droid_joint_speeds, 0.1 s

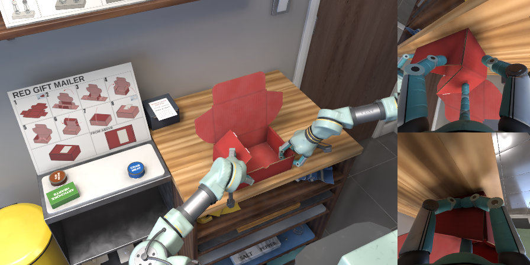R joints 106 35 -116 104 -112 57 115, 574 -114 26, 35 27 -90, -54 84 4, 5, tips 0 -9 140, 9 -2 135, -2 13 143. L joints 74 46 -67 120 -139 79 141, 550 110 88, 53 -45 -72, 12 88 -46, 75, tips 0 47 147, 39 -22 147, -41 -19 146. Torso joints 287. Base. Camera -93 517 981, 66 -29 -69, -41 -91 -1

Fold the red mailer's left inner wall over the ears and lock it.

[0.00, 0.00, 0.00, 0.00, 0.00, 0.00, 0.00, 0.97, 0.000, 0.000, 0.000, 0.000, 0.000, 0.000, 0.000, 0.000, 0.000, 0.13, -0.10, -0.21, -0.11, 0.12, -0.12, 0.06, 0.58, 0.000, -0.029, 0.000, 0.000, 0.000, 0.000, 0.000, 0.000, 0.000, 0.000, 0.000, 0.000, 0.00]
